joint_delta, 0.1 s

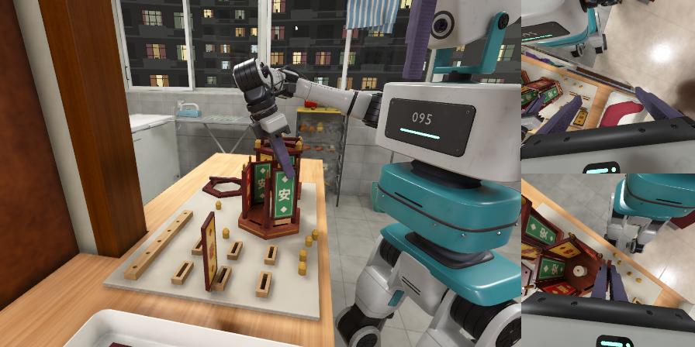R joints 107 35 -96 92 -55 106 -120, 379 -161 210, -40 0 -92, 0 100 0, 7. L joints 160 36 -116 90 -35 110 -129, 330 201 455, 0 0 -100, 0 100 0, 128. Torso joints 366. Base. Camera 645 440 442, -28 -90 -34, -95 30 1

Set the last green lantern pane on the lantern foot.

R489500500514487497481493 B500500500
